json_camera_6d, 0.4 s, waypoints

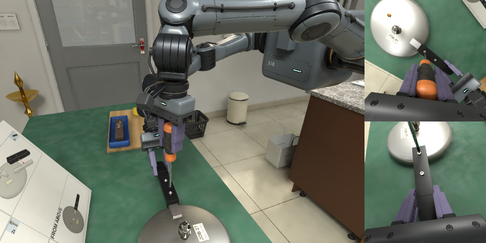R -62 151 683, 22 94 -28, -95 14 -27, 33. L -27 52 529, -4 90 44, -73 -33 60, 30. Base. Camera 499, 0 -89 -45
{"right": {"position": [-0.062, 0.151, 0.683], "rotation": [0.214, -0.324, -0.922, -0.952, 0.140, -0.270], "gripper": 0.033}, "left": {"position": [-0.027, 0.052, 0.529], "rotation": [-0.687, 0.291, -0.666, -0.726, -0.331, 0.603], "gripper": 0.030}, "base": [0.000, 0.000, 0.000]}

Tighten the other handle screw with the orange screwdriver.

{"right": {"position": [-0.062, 0.152, 0.682], "rotation": [0.215, -0.325, -0.921, -0.952, 0.139, -0.271], "gripper": 0.001}, "left": {"position": [-0.026, 0.052, 0.528], "rotation": [0.121, 0.439, -0.890, -0.992, 0.013, -0.129], "gripper": 0.000}, "base": [0.000, 0.000, 0.000]}
